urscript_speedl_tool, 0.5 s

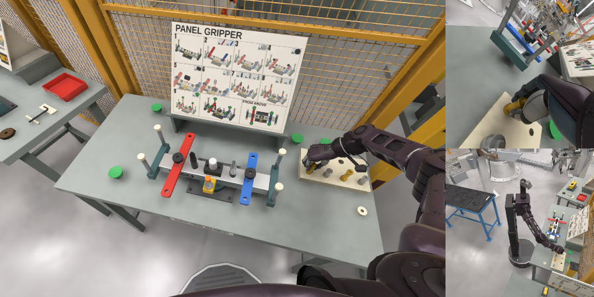R 313 642 367, 0 100 1, -99 0 16, 9, tips 12 24 105, 20 46 106, 6 45 105, -8 34 51, -18 33 47. Base. Head -8 55. Camera 691, 0 82 57, 100 0 0

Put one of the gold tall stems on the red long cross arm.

speedl(in_tool([0.013, 0.019, -0.133, 0.00, 0.00, 0.00]), a=5)
rq_move(255)
set_thumb([0.000, 0.000, 0.000])
set_index([0.000, 0.000, 0.000])
set_middle([0.000, 0.000, 0.000])
set_ring([0.000, 0.000, -0.004])
set_little([0.000, 0.002, -0.005])
set_base([0.000, 0.000, 0.000])
set_head([0.00, 0.00])
